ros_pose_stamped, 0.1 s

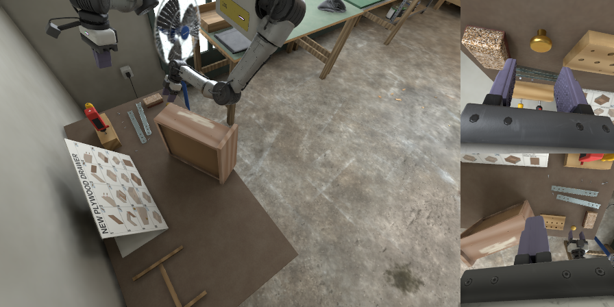R 638 92 1280, 25 6 -97, 25 -97 0, 0. L 410 -128 858, 50 0 -87, 1 100 0, 52. Base. Camera 662 777 1700, -33 -42 -85, -83 56 5
right_pose: {position: {x: 0.6382, y: 0.0918, z: 1.2804}, orientation: {x: -0.984, y: -0.125, z: -0.127, w: 0.015}}
right_gripper: {position: 0.0000}
left_pose: {position: {x: 0.4097, y: -0.1281, z: 0.8584}, orientation: {x: 0.003, y: 0.966, z: 0.000, w: 0.260}}
left_gripper: {position: 0.0520}
base: {forward: 0.0000, left: 0.0000, turn_left: 0.000}

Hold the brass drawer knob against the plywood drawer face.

right_pose: {position: {x: 0.6383, y: 0.0920, z: 1.2803}, orientation: {x: -0.984, y: -0.125, z: -0.127, w: 0.015}}
left_pose: {position: {x: 0.4106, y: -0.1272, z: 0.8559}, orientation: {x: 0.003, y: 0.965, z: -0.001, w: 0.261}}
